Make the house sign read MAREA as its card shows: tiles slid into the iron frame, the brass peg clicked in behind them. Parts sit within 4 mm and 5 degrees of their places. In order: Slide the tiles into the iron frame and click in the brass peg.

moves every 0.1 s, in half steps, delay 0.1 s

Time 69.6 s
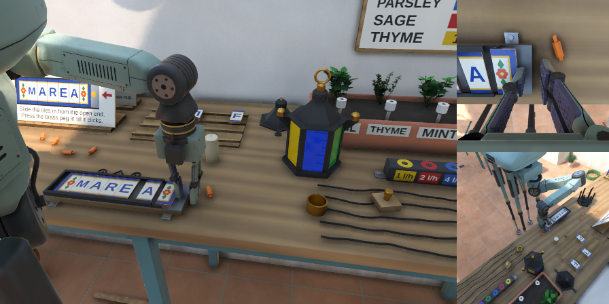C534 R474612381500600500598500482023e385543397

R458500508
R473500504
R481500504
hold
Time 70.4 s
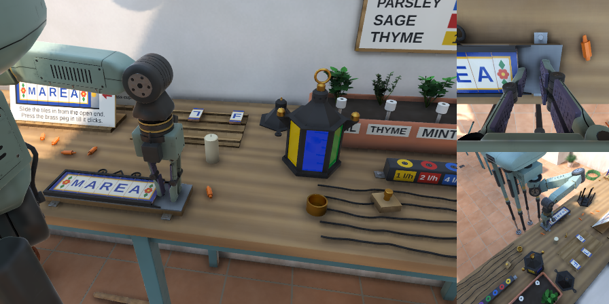C534 R465612382500600500598500482022e375545392

R518466498507500492500
R537464499517500485500
R567464498523500479500
R592466495525500473500e553482525
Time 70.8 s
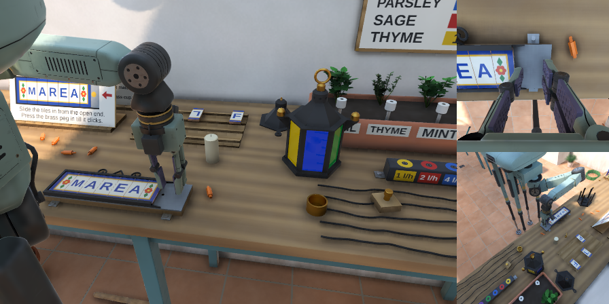C534 R468606382505600506598496481030e375542391

R608472492518500475500e578512547
R617476491511500478500e598512551
R621480491504500484500e610496542
R622482489500502489500
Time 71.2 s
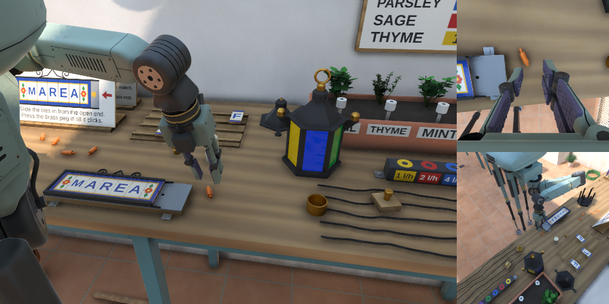C534 R490599381521596519596482480030e391541399

R619484490497502490500e614514531
R623488492497502492500e620528529
R624492490496500494500e620520516
R620494488496500494500
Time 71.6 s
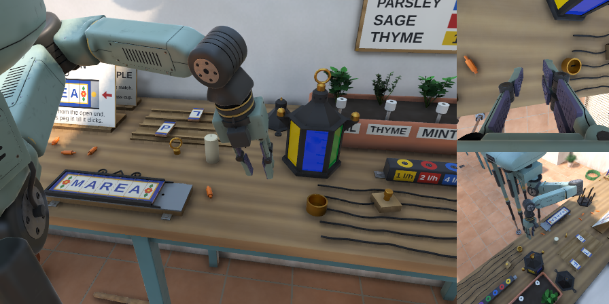C534 R515596379528594518595476479030e416543406

R619492490497500492500
R623494492497502492500
R623498492498502493500
R619502490498500493500
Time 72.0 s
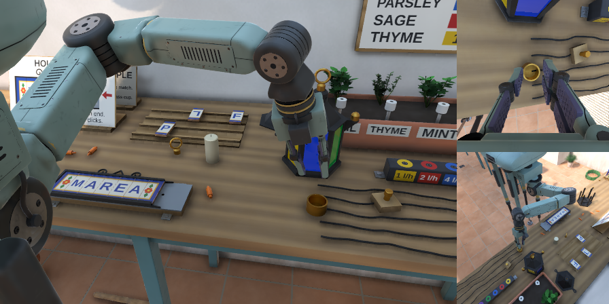C534 R541594377531594515594472480030e440543405

R615504491
R603508495500500496500
R585514496500502496500
R561520498500502496500
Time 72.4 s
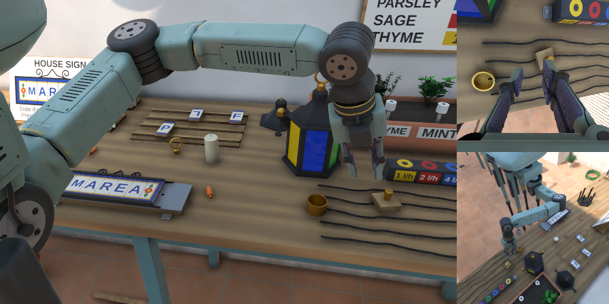C534 R565595375534593514593469480030e460545399

R530514499500500496500
R511506500
hold
hold
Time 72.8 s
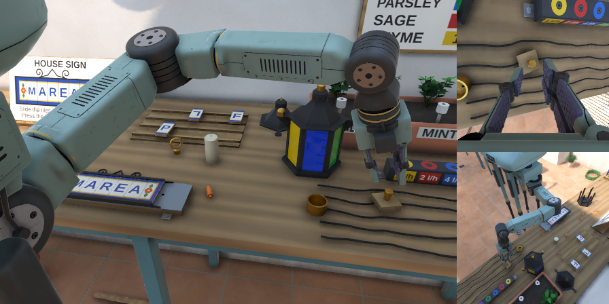C534 R573598374536593513592467480030e466548397

R504506506496500511497
R512512507491500524500
R519520507488500536500
R521526506486500542500
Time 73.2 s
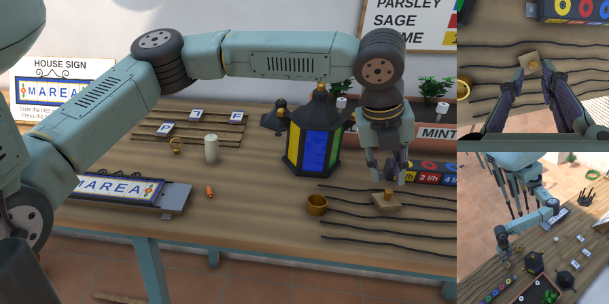C534 R574599375528595510595474481027e471548394

R518528505487500538500
R511530504489500528500
R506528502496500516500
R502528501
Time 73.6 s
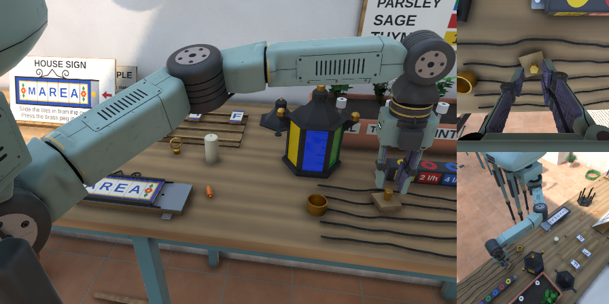C534 R578605377502600500598498482027e487553383

R500522500
R499516502501500498480
hold
hold
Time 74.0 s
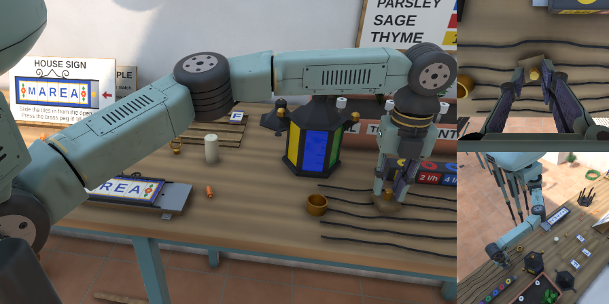C534 R578609377500600500598500482027e488555382

hold
hold
hold
hold
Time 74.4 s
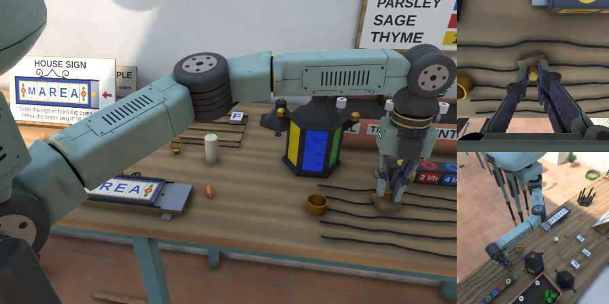C534 R578610377500600500598500482014e488555382

hold
R500492500
R500484500
R500472500
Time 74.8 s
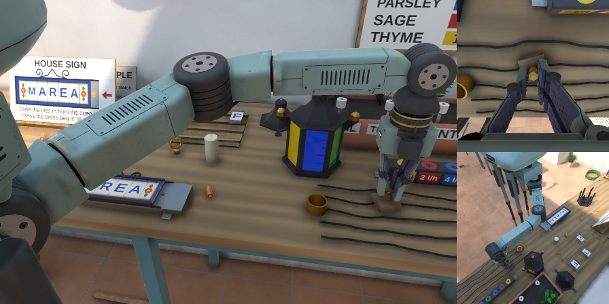C534 R578609377500600500598500482014e488555382

R498468499501500498500
R484466498504500489500
R463468496508500479500
R437472497511500472500
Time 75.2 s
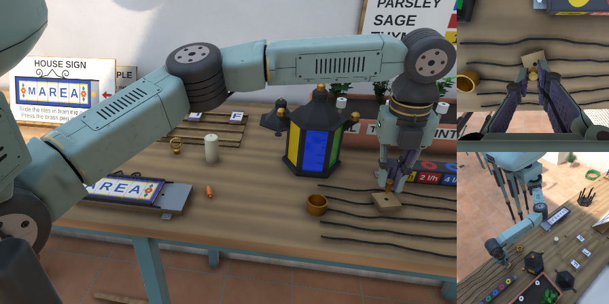C534 R576602376505600503598495482014e485552384

R418480496512500468500e375478578
R399484495512500470500e362484573
R386486497510500474500
R380490499506500485500
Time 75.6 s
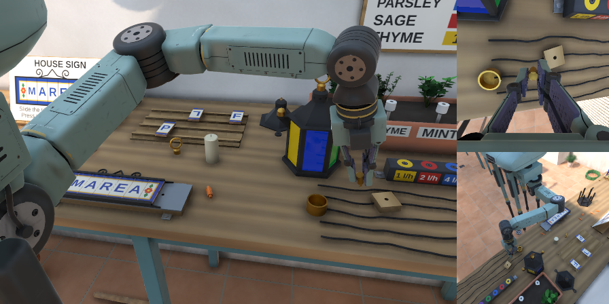C534 R558598375527595512595475480014e461546399

R379494503504500495500
R379496507503498503500
R376498510504498506500
R380500512503498508500
